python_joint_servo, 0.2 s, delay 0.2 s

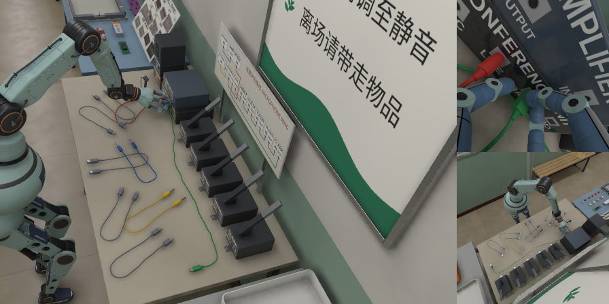R joints -30 49 102 41 -48 44, 618 244 51, 89 -2 -45, 18 -89 41, 15, tips 0 -33 147, 2 -3 141, -6 9 144. Torso joints 258. Base. Camera 127 -1348 1358, 34 64 -69, 93 -36 13
arm.servo_j([-0.515, 0.858, 1.787, 0.710, -0.846, 0.764])
arm.gripper.move(0.015)
arm.move_thumb(0.000, -0.033, 0.147)
arm.move_index(0.002, -0.003, 0.141)
arm.move_middle(-0.006, 0.009, 0.144)
torso.move(0.258)
base.move(0.000, 0.000, 0.000)

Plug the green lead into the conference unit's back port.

arm.servo_j([-0.502, 0.824, 1.815, 0.693, -0.753, 0.708])
arm.gripper.move(0.044)
arm.move_thumb(0.000, -0.054, 0.147)
arm.move_index(0.011, 0.006, 0.147)
arm.move_middle(-0.019, 0.011, 0.147)
base.move(0.000, 0.000, -0.001)
